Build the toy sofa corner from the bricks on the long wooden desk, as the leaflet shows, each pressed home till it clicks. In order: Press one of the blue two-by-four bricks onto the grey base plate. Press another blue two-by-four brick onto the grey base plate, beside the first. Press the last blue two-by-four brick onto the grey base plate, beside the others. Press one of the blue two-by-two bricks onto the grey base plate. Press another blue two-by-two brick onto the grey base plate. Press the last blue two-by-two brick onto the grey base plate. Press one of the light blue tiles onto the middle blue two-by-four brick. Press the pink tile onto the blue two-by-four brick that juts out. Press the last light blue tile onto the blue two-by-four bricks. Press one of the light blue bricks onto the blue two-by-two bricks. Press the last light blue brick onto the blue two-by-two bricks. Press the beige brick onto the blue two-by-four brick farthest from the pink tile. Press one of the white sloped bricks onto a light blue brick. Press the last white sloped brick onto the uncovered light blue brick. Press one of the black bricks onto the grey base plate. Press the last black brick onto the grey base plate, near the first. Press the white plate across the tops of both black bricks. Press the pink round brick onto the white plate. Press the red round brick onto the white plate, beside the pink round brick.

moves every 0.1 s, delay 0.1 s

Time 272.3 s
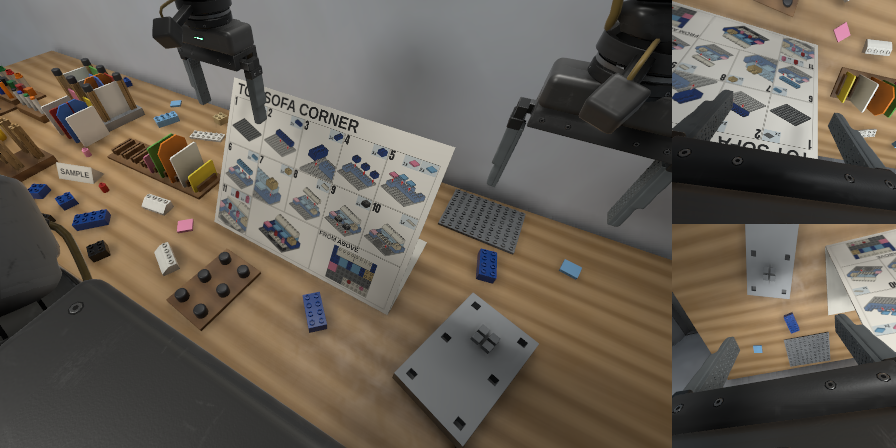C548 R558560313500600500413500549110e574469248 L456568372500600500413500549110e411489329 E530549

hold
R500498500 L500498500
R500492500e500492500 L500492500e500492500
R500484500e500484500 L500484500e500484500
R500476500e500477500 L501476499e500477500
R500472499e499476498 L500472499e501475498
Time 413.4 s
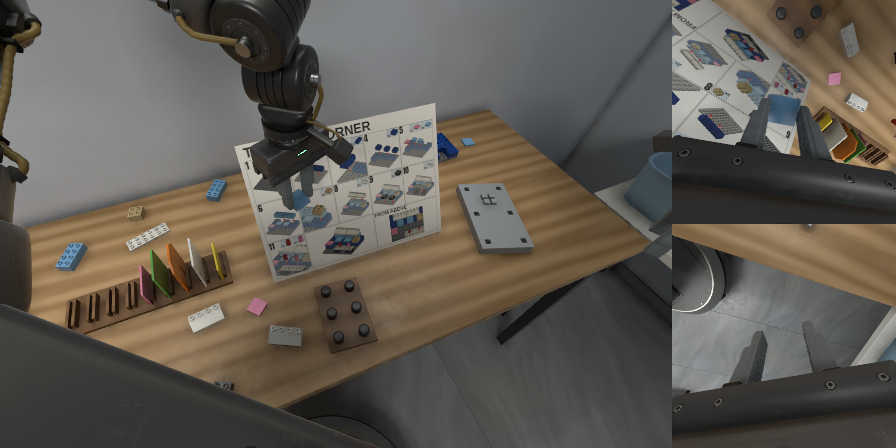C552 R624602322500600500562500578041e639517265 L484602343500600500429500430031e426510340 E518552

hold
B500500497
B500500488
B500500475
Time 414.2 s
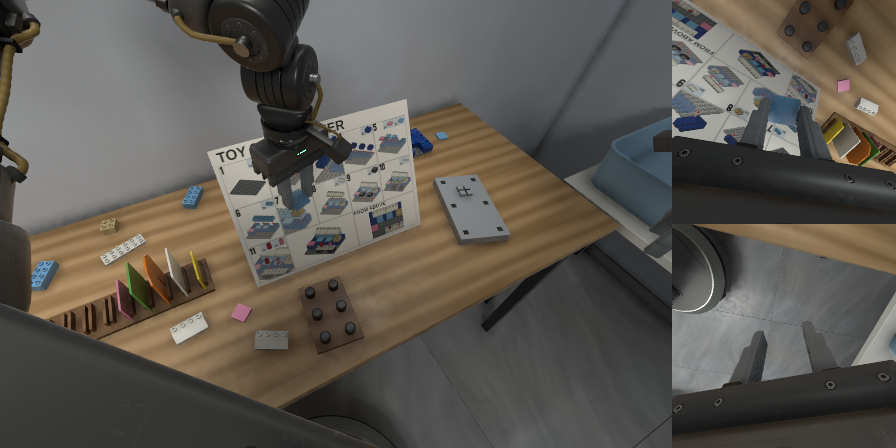C552 R624602322500600500562500578041e639517265 L484602343500600500429500430031e426510339 E518552

B500500424
R500500499 L501500500 B500500421
B500500420
B500500421
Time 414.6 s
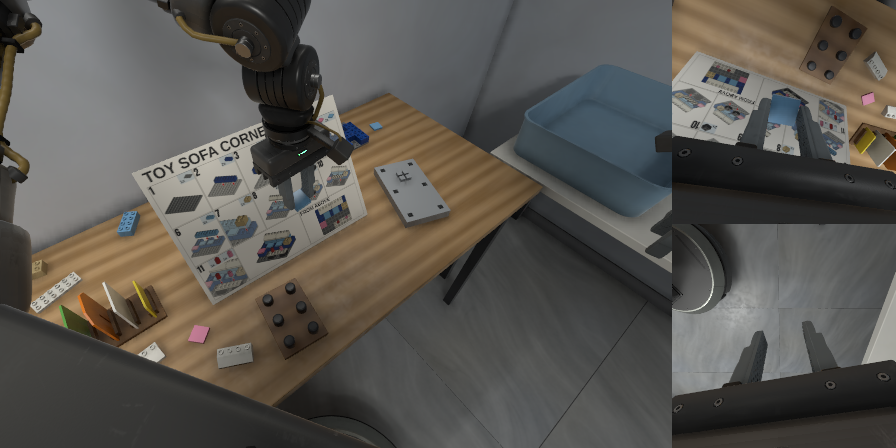C552 R624602322500600500562500578041e639517265 L484602343500600500428500430031e427510340 E518552

B500500426
B500500433
B500500441
B500500451
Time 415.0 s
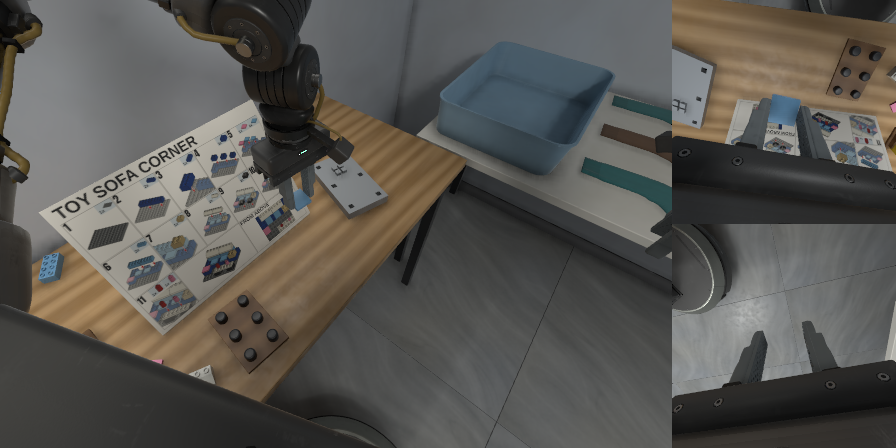C552 R624602322499600500562500578041e639518265 L484602343500600500428500430031e426510340 E518552

L498500500 B500500463
R498499501 B500500476
L498500500
R497499502 L498500500500499500500 B506500499
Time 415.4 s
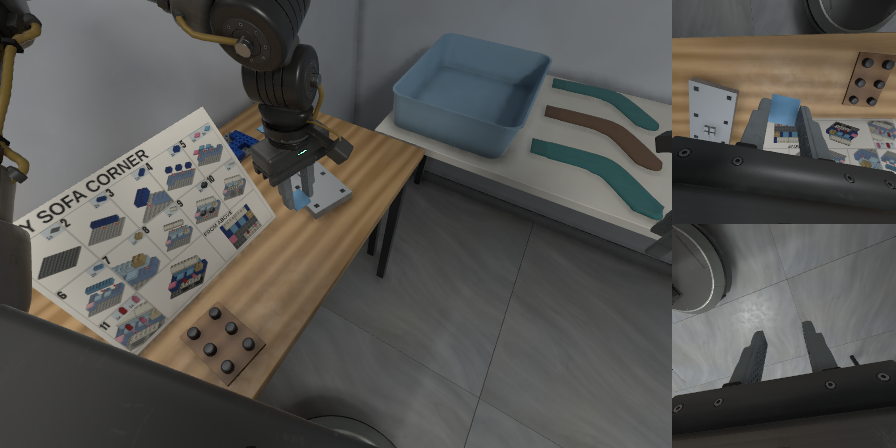C552 R624602322499600500562500578041e639518265 L484601343500600500428500430031e426510340 E518552

B516500501
B529500500
B540500500
B551500500
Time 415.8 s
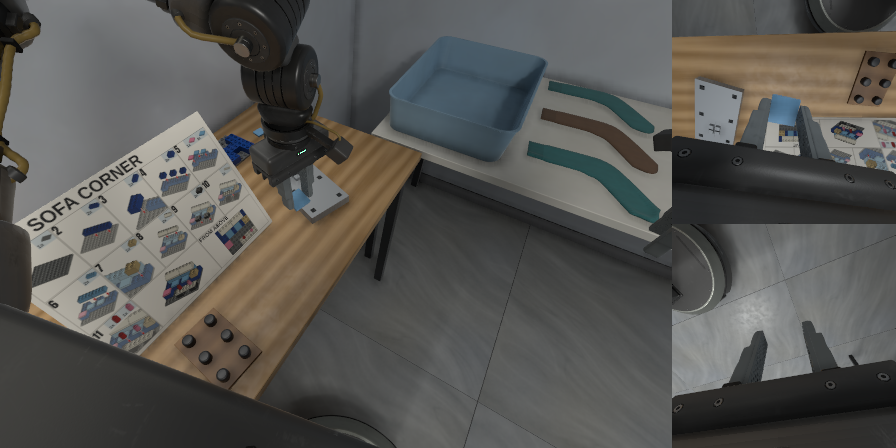C552 R624601323500600500562500578041e640518266 L484601343500600501429500430031e427510341 E518552

B558500500
B564500500
B569500500
B570500499
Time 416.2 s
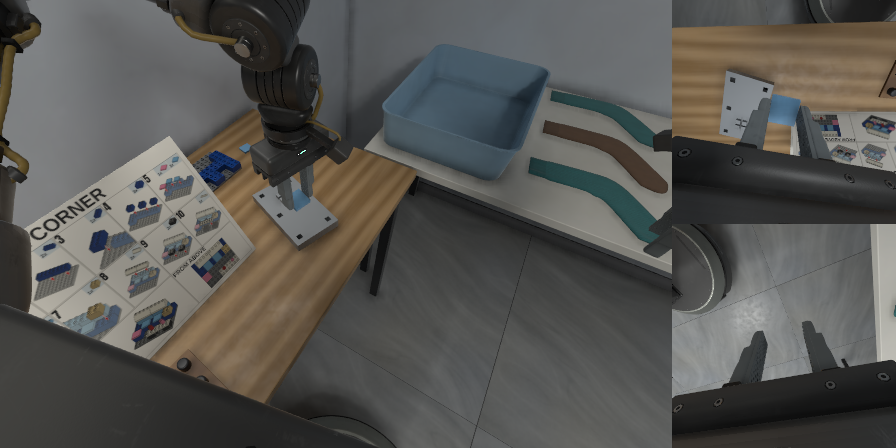C552 R624602322500600500562500578041e639517266 L484601343500600500429500430031e426510340 E518552

B568500499
B566500499
B560500500
B552500500
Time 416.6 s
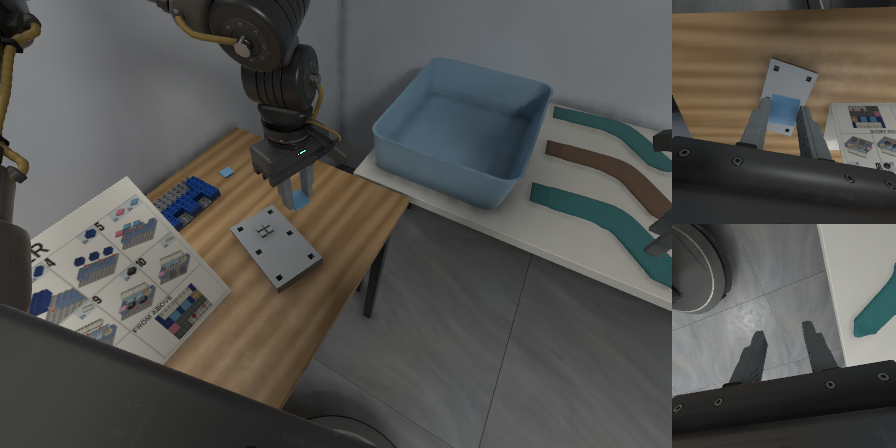C552 R624602322500600500562501578041e639517265 L483602343500600500429500430031e426510339 E518552

B543500500
B533500500
R500499498 B520500500
B508500501
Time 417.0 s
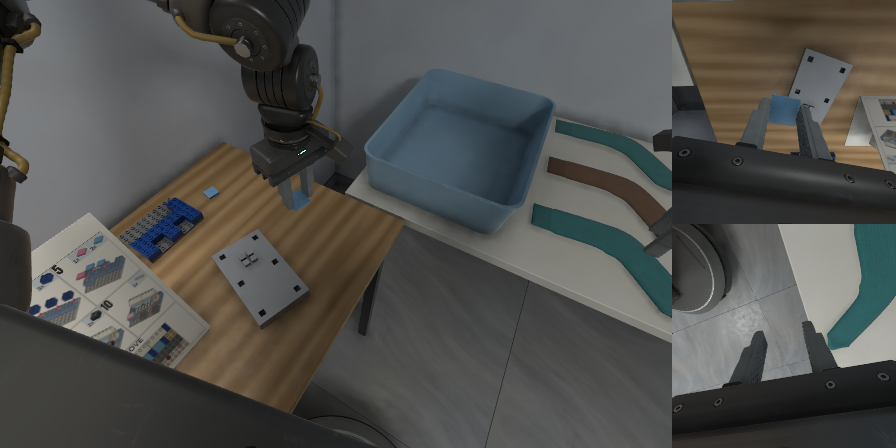C552 R624602322500600499562501578041e639517264 L483602343500600500429499430031e426510339 E518552

B501500509
B498500523
R498499500 L498499499 B499500540
B500500554
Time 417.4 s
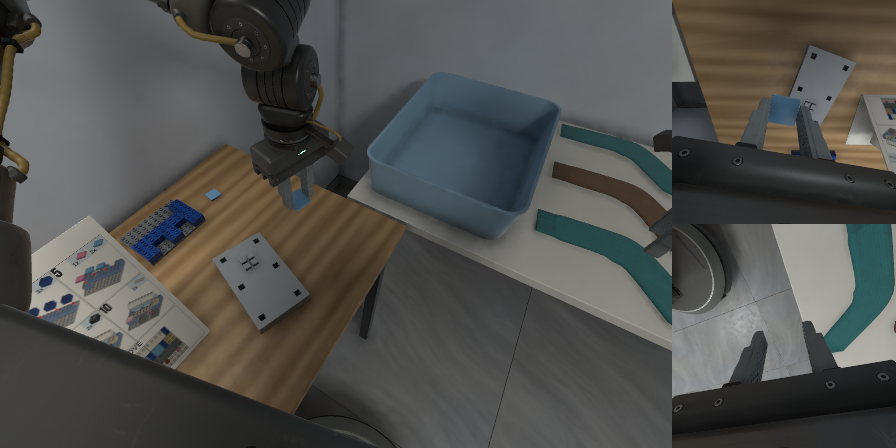C552 R624602323499600500562500578041e638518266 L483601343500600500429500430031e426510340 E518552

B501500564
R498500502 L498501501 B500500571
B500500575
L499499498 B500500575
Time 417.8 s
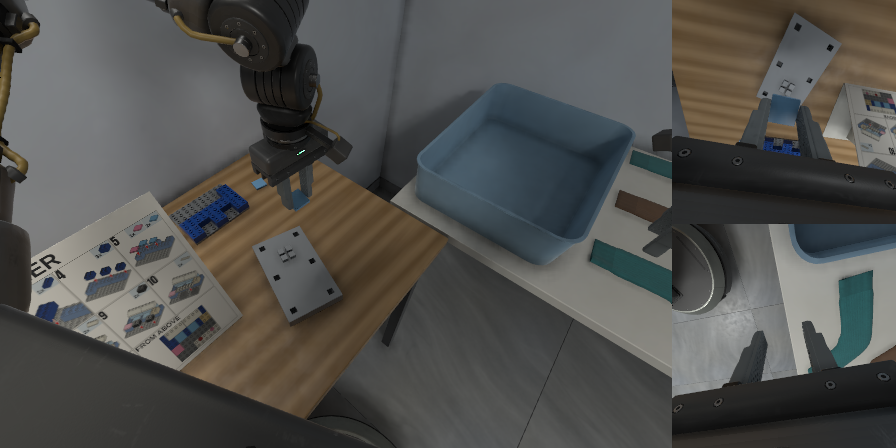C552 R624602322500600500562501578041e639517265 L483602343500600500429500430031e426510339 E518552

B500500570
B500500561
B500500549
B500500535
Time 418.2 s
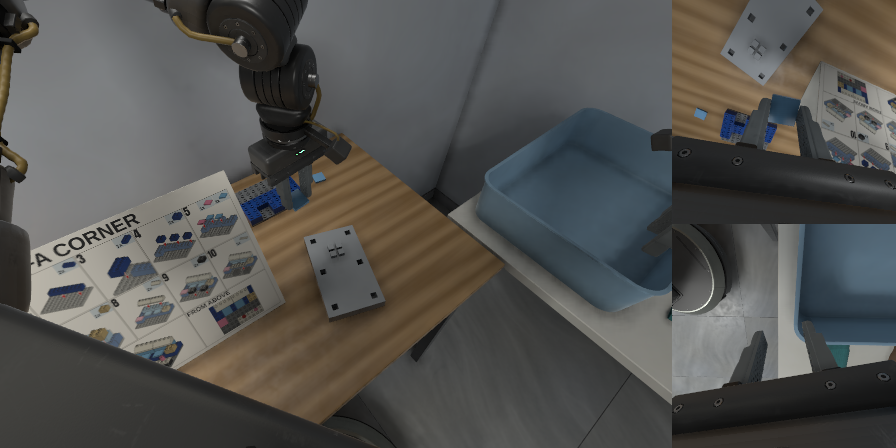C552 R623602323500600500562500578041e639517265 L483602343500600500429500430031e426510339 E518552

R502500498 B500500519
R502500498 L502499499
R502500498
L502500500
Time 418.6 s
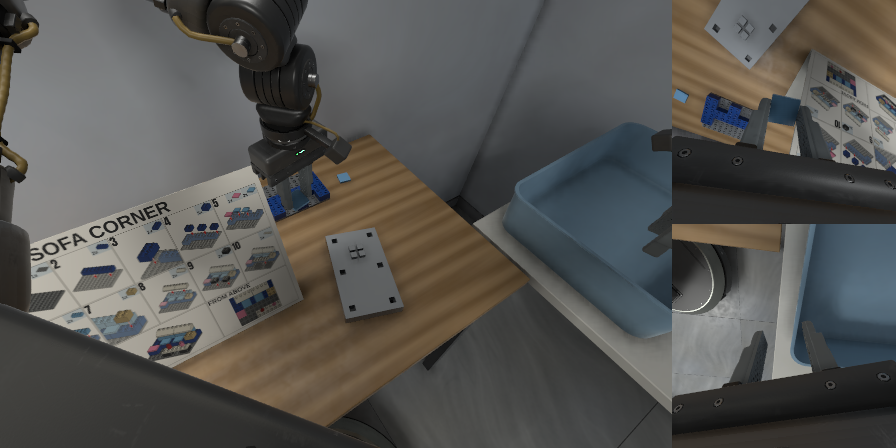C552 R624602323500600500562500578041e639518266 L483601343500600500429500430031e426510340 E518552

hold
hold
hold
hold
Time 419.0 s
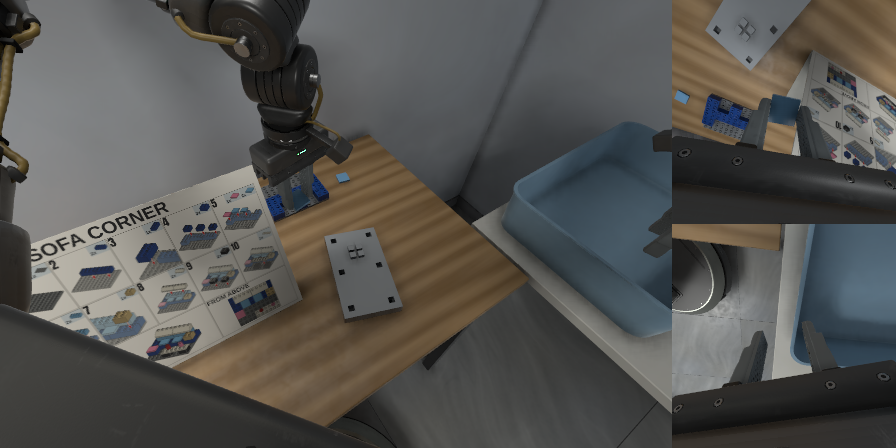C552 R624602322500600500562500578041e639518265 L483601343500600500429500430031e426510340 E518552

hold
L500504507499495499500
L499508516499489499500
L497514528498481498500
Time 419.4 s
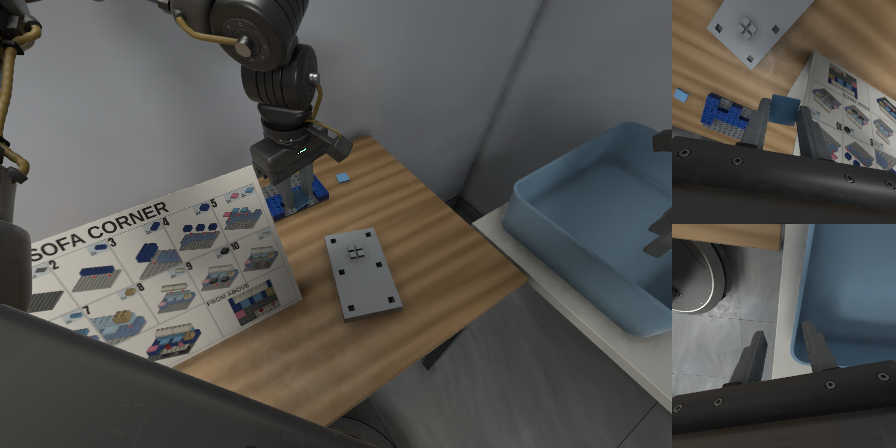C552 R624602322500600500562500578041e639518265 L483602345500600499432500427031e426510340 E518552

L497518536498476496500
L497521541498472495500
L497522543499471495500
L497522543499471496500
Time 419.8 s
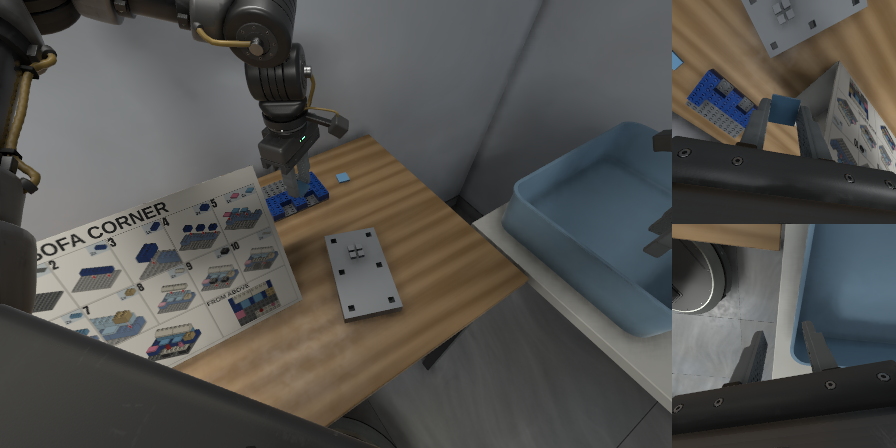C552 R624602322500600500562500578041e639517265 L482610359506600497461499408031e423518342 E518552

L498523543499471495500
L498525543500471495500
L497526542501472495500
L497528541501473495500
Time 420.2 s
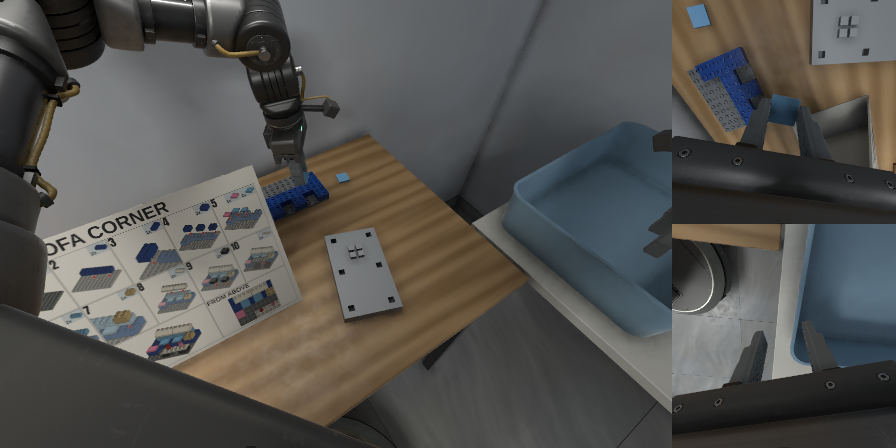C552 R624602322500600500562500578041e639518265 L481620376513599499500499400031e422529345 E518552

L498531540502474495500
L498535538502475496500
L499537535502477496500
L499538530502480497500
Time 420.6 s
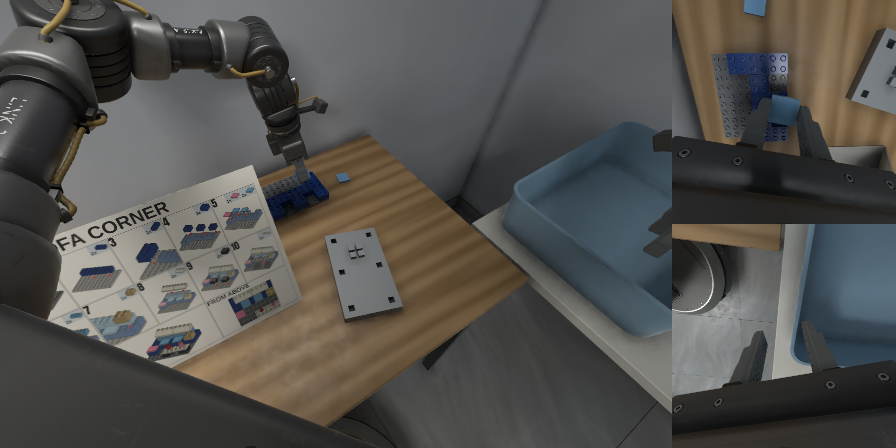C552 R624602322500600500562500578041e639518265 L480633392518598506535499406031e425540348 E518552

L499536524502485498500
L500529514502491499500
L501521506501496499500
L500511502
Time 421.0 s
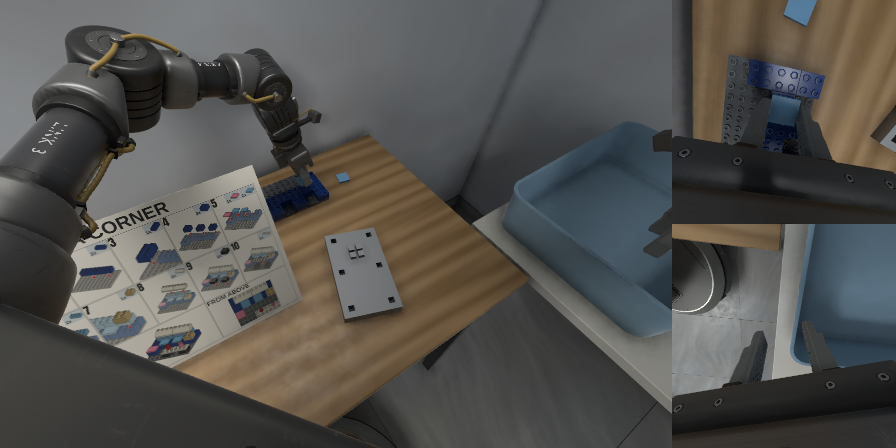C552 R624602322500600500562500578041e639517265 L479646400519598511551500414031e430552348 E518552

L500504500
hold
hold
hold
L499503499
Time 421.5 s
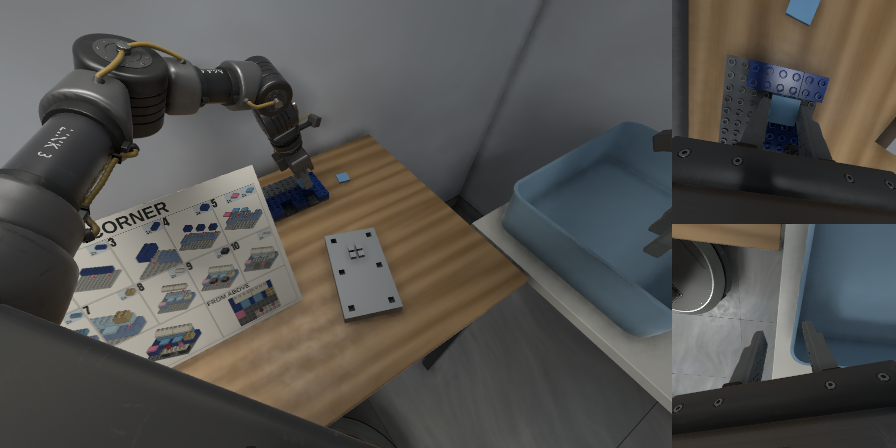C552 R624602322500600500562500578041e639518265 L479648400519597511552500414031e430554349 E518552

L499506499
L499507499
L500505499
L500504499
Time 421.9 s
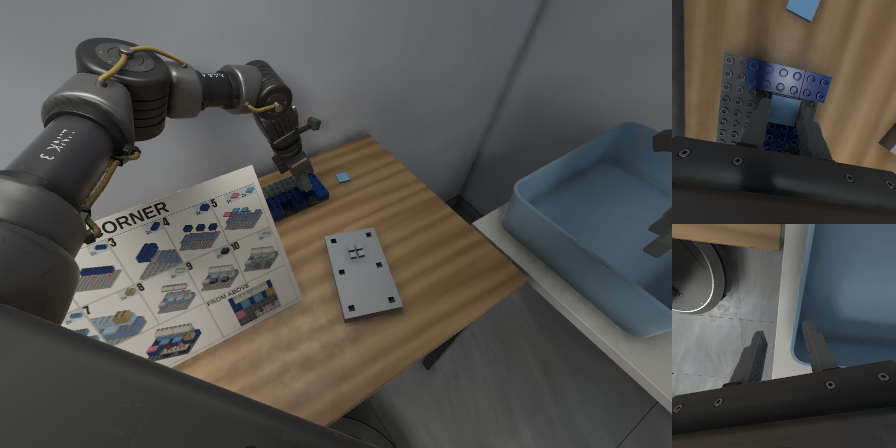C552 R624602322500600500562500578041e639518265 L479650400519597511552500414031e430555349 E518552

L500504500
L500504500
L500507500
L500508500
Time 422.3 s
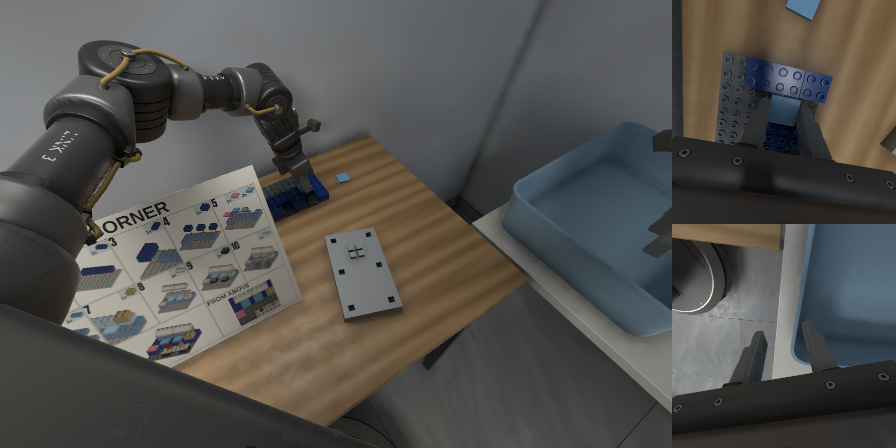C552 R624602323500600500562500578041e639518266 L479651400519597512552500414031e430556349 E518552

L500510500
hold
hold
L500504500
L499498500
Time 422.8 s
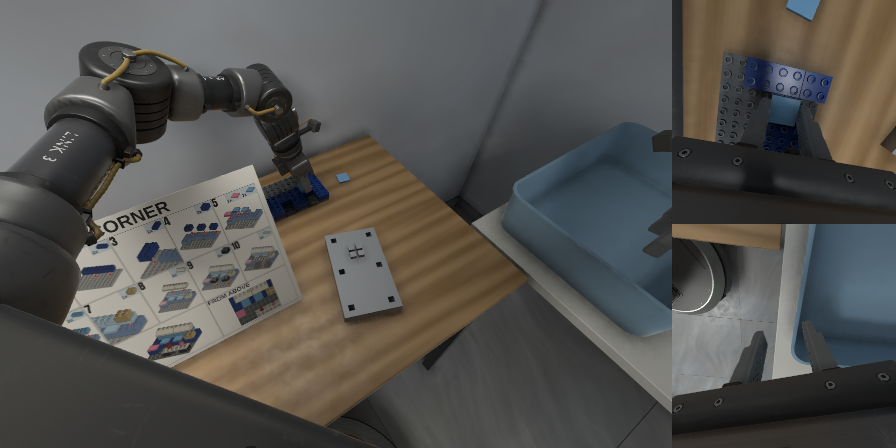C552 R624602323500600500562500578041e639518266 L479651401520597512552500414031e430556349 E518552

L499497500
L500497501
L500499500
L500501500
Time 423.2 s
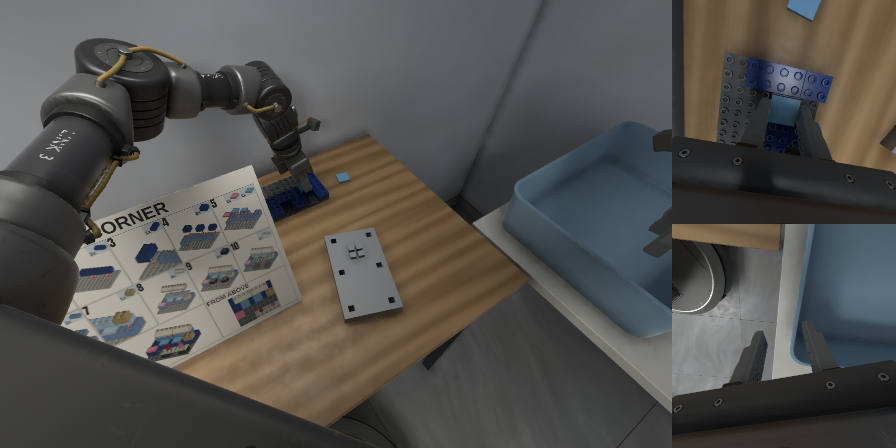C552 R624602322500600500562500578041e639517265 L479650400519597511552500414031e430555348 E518552

L500503500
L500504500
L500504500
L500505500
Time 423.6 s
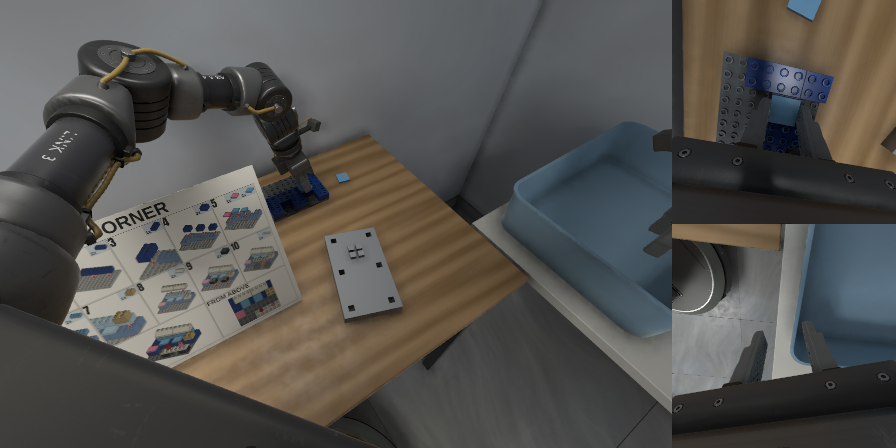C552 R624602322500600500562500578041e639517265 L479651400519597511552500414031e430556348 E518552

L500507500
L500508500
hold
hold
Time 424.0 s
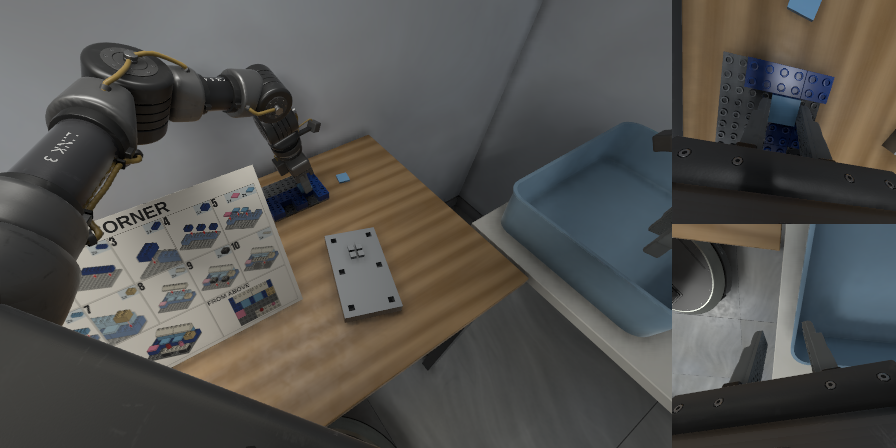C552 R624602323500600500562500578041e639518266 L479652401520597512552500414031e431557349 E518552

L500506499
hold
hold
L500503499
L500500499500500500511
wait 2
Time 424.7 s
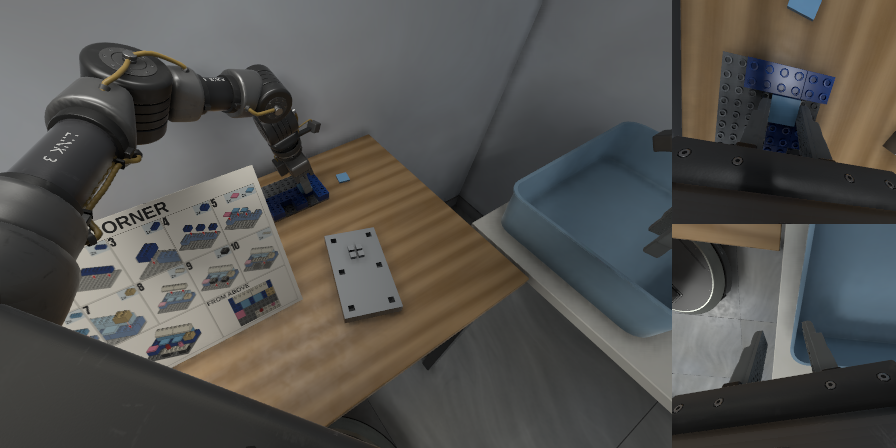C552 R624602322500600500562500578041e639517265 L479652400520597512552500414031e430557348 E518552

L500499500
L500497500
L499488500
L497477499e493480501
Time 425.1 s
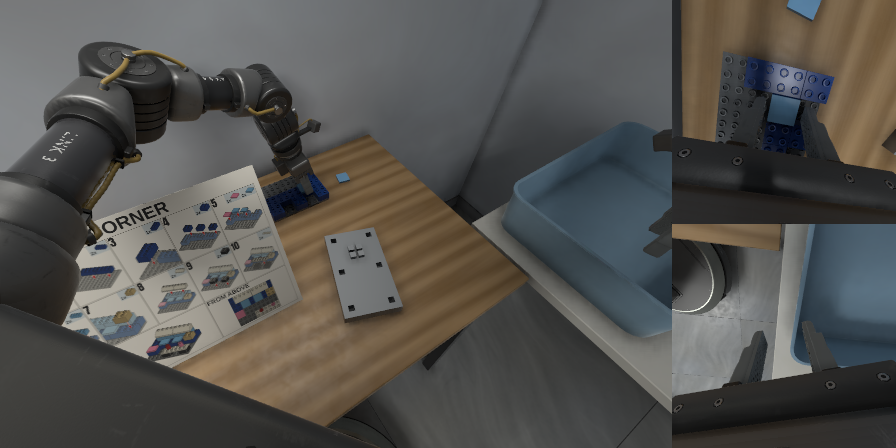C552 R624602322500600500562500578041e639517265 L479651400520597512552500414042e430556349 E518552

L485464495499500502500e484469500
L472457488498500504500e474466496
L462454485497500505500
L457456483496500505500
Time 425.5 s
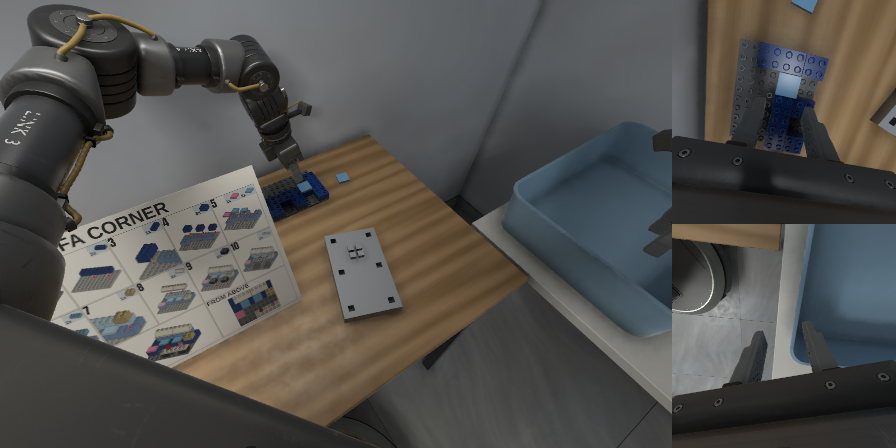C552 R624602322500600500562500578041e639518265 L472637397516598510552500414042e424546348 E518552

L455458482496500506500
L454459481496500506500
L454460481496500506500
L453460481496500506500
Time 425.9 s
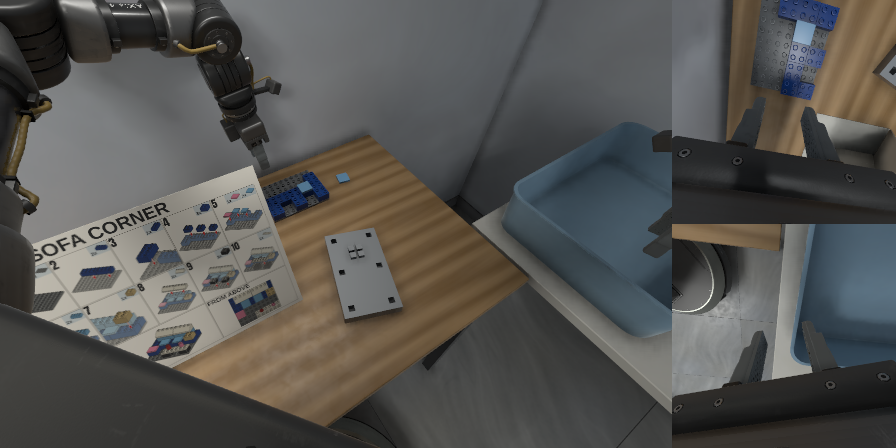C552 R624602322500600500562500578041e639518265 L454620390509599506552500414042e410534343 E518552

L457462483496500506500e478471483
L460465484496500505500e482470483
L469473488497500504500e488477487
L478481491498500503500
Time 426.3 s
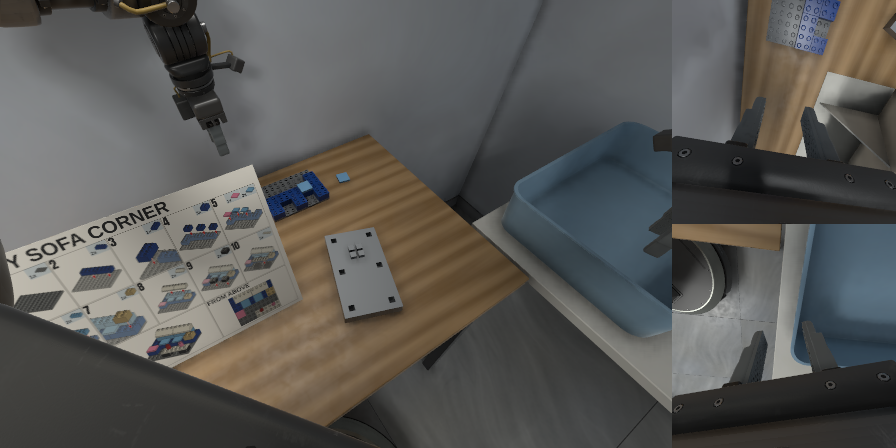C552 R624602322500600500562500578041e639518265 L437605383502600501552500414042e400523336 E518552

L489491495
hold
hold
hold
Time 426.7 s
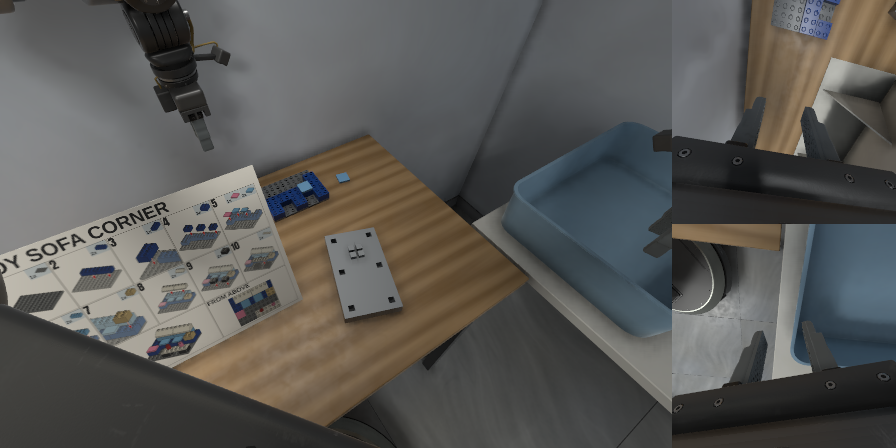C552 R624602322500600500562500578041e639518265 L433601382501600500552500414042e397519334 E518552

hold
L500500500 B500500504
B500500516
B500500534
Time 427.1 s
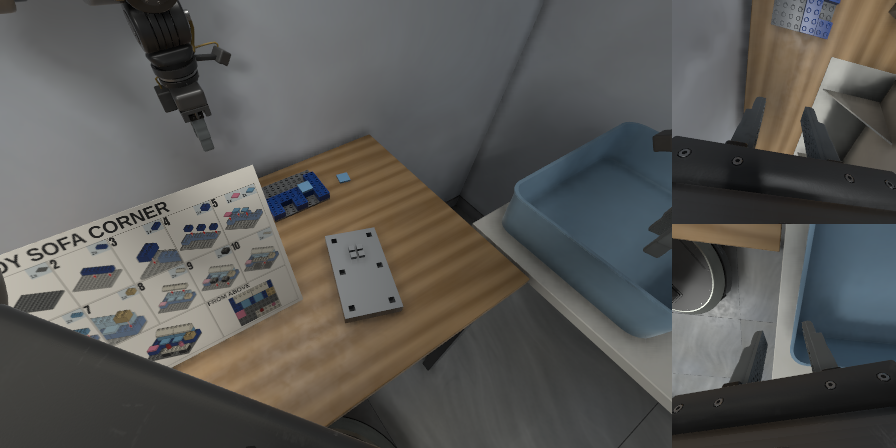C552 R624602322500600500562500578041e639518265 L433601382500600500552500414042e398519334 E518552

R498499501 L497501500 B500500552
R496499502 B500500563
B500500569
L499500499 B500500569
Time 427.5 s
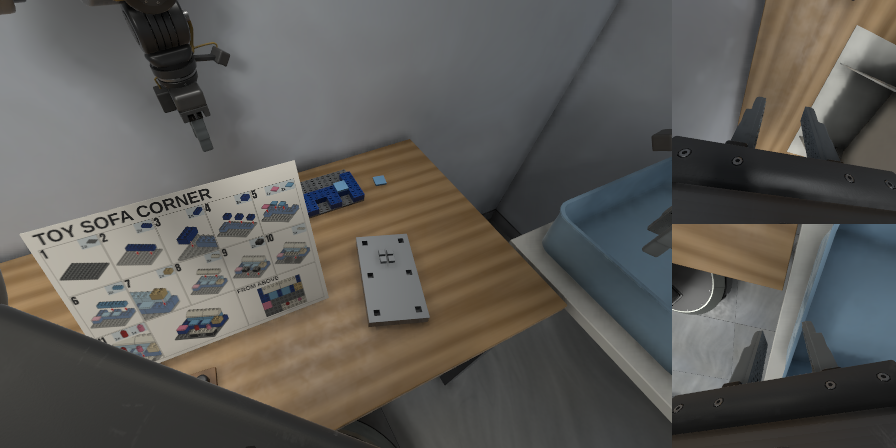C552 R623602323500600500562500579041e640517262 L433602382500600500552500414042e400519336 E518552

B500500565
B500500554
B500500541
R501500499 L501499500 B500500522
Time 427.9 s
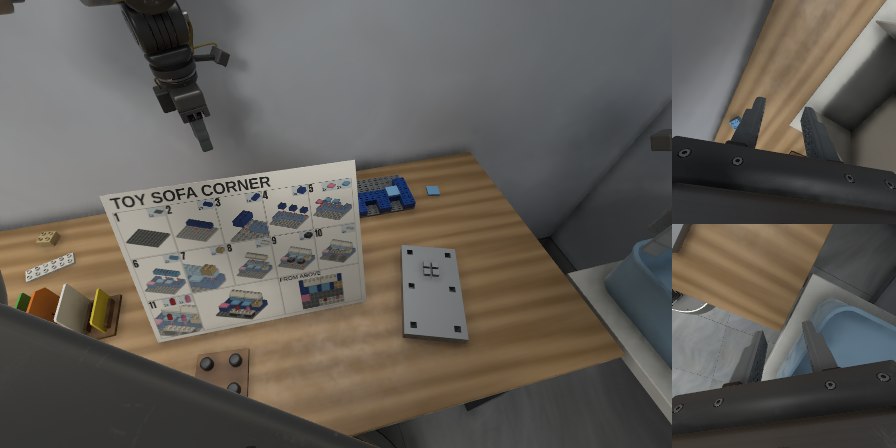C552 R623602323500600500562500578041e639518264 L433602382501600500552500414042e399519335 E518552

R502500499 L502499500 B500500509
R503500498 L504499500 B501500508
L503499500 B502500517
B503500529
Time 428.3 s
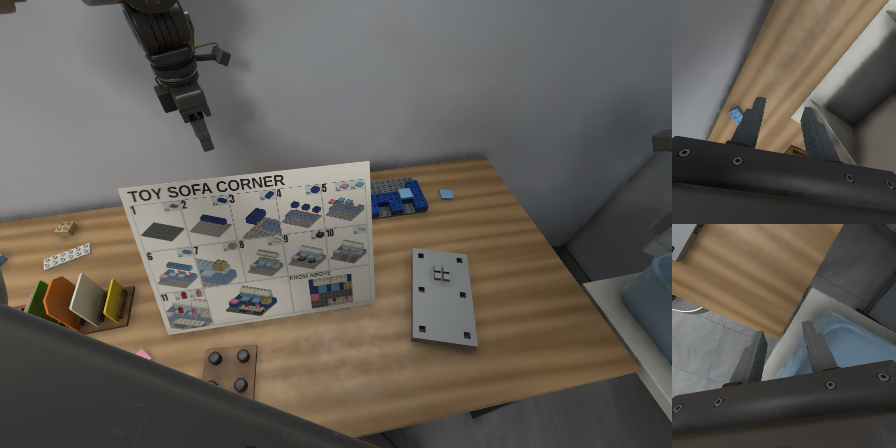C552 R624602322500600500562500578041e638518265 L433601382500600500552500414042e398519334 E518552

R497499502 L496502501 B504500538
R497499502 B505500547
L498500499 B506500555
R500500500 L500499499 B506500562
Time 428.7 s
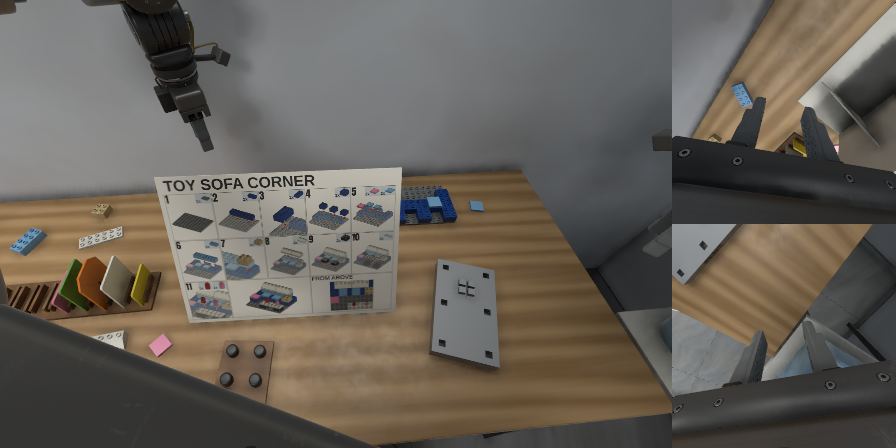C552 R624602323500600500562500578041e640517262 L433602382500600500552500414042e400519335 E518552

R500500500 B507500569
L499500500 B508501575
R498500501 L498501500 B509501580
R498500501 L498501500 B509501582
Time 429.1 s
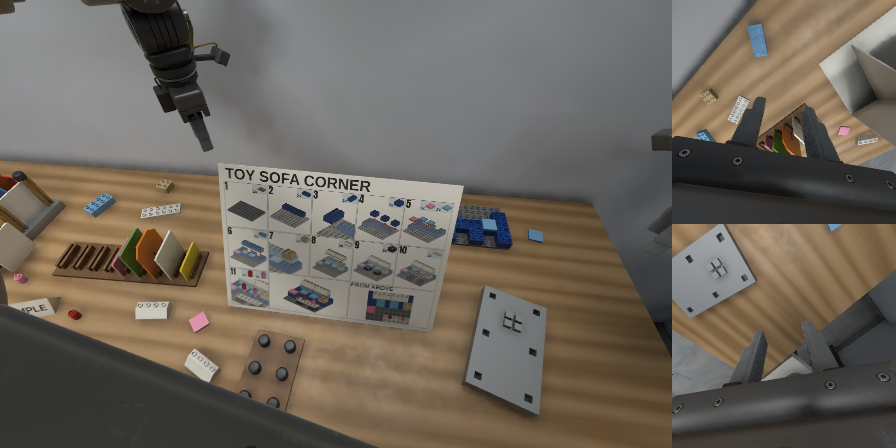C552 R623602323500600500562500578041e640518261 L433601382500600500552500414042e400519336 E518552

B509501585
B509501584
B509501586
B509501585
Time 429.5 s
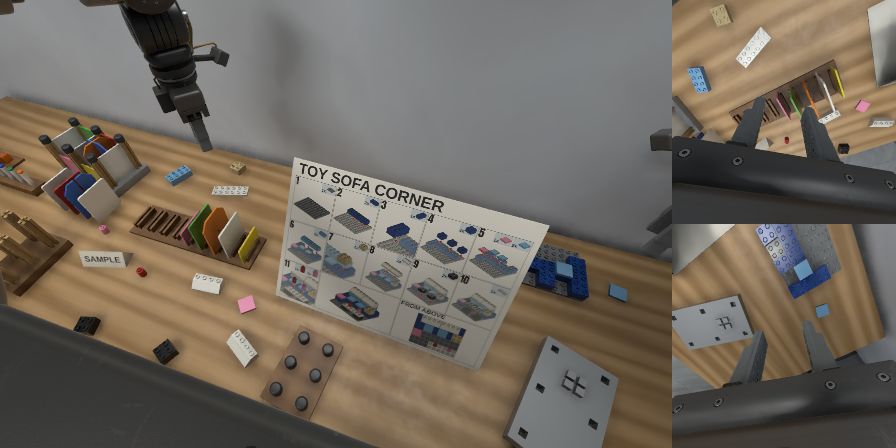C552 R623602323500600500562501578041e640518261 L433602382500600500552500414042e400519336 E518552

B508501582
B508501578
B508501573
B507501567
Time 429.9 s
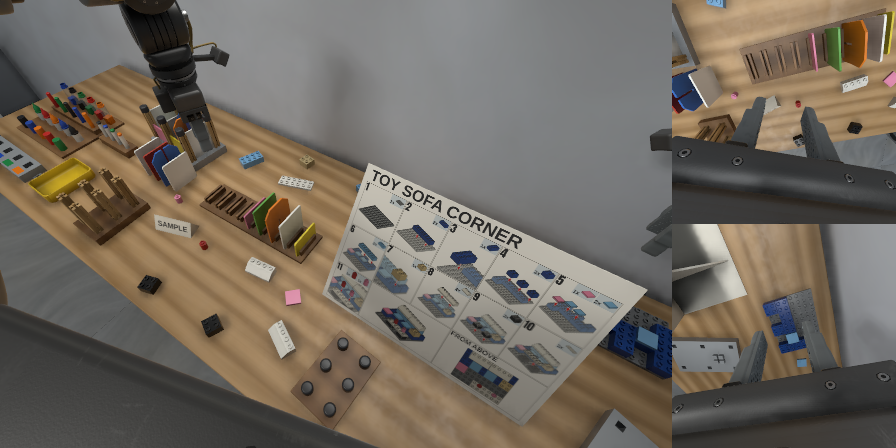C552 R623602323500600500562501578041e640518261 L433602381501600500552500414042e400519335 E518552

R501500499 B506501561
B505501552
L501499500 B505500545
R501500499 B504500536
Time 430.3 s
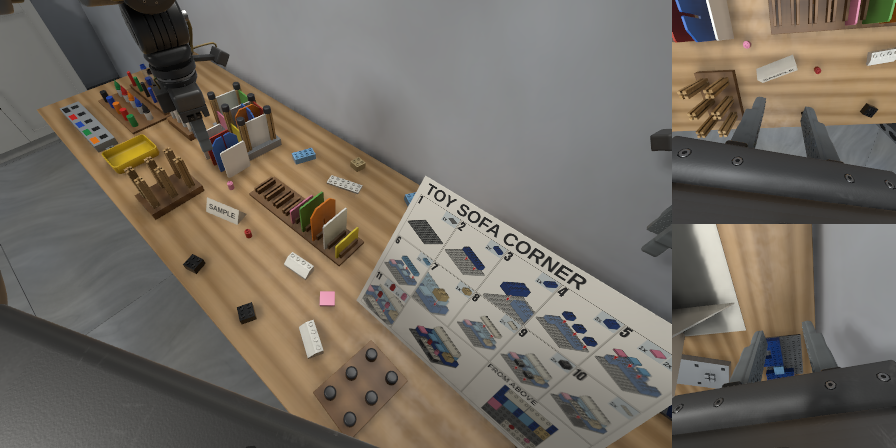C552 R623602323500600500562500578041e639518263 L433602381501600500552500414042e399519335 E518552

B503500527
R502500499 L502500500 B502500517
R502500498
L502499499
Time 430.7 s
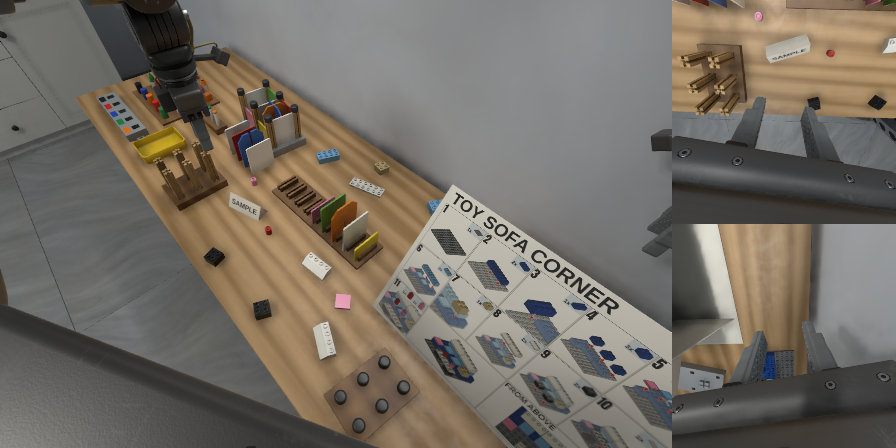C552 R624602323500600500562500578041e639518265 L433602382501600500552500414042e398519334 E518552

hold
hold
R499499500
hold
